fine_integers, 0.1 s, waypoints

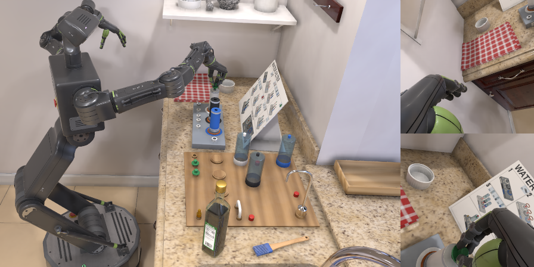R 662 -8 182, 0 0 -100, 99 15 0, 5, tips 15 35 124, 24 55 125, 6 56 125, -10 43 56, -22 42 51. L 260 404 251, 0 -1 -100, -100 0 0, 96, tips 15 12 123, 21 -106 124, 4 -106 125, -13 -107 122, -28 -104 102. Base. Camera -108 -1470 1022, 36 74 -57, 92 -39 7
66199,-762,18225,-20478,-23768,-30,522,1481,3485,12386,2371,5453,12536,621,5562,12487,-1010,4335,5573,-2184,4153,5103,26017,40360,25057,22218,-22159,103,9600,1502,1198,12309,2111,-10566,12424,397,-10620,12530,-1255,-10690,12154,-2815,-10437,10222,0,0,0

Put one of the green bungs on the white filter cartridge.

66220,-763,18233,-20485,-23758,-25,0,1689,4759,11969,2190,4698,12249,559,4913,12201,-1024,4364,5553,-2143,4152,5102,26000,40356,25066,22211,-22212,-24,9600,1500,1195,12310,2112,-10563,12425,397,-10617,12531,-1257,-10692,12153,-2816,-10435,10223,69,-71,-2
